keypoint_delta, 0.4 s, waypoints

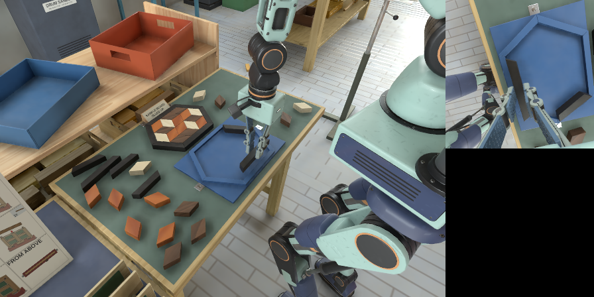R 89 565 560, -1 100 -1, -80 0 59, 18. Base. Camera 1343, 0 71 70, 100 0 0

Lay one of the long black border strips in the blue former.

R502501496496500502504500497
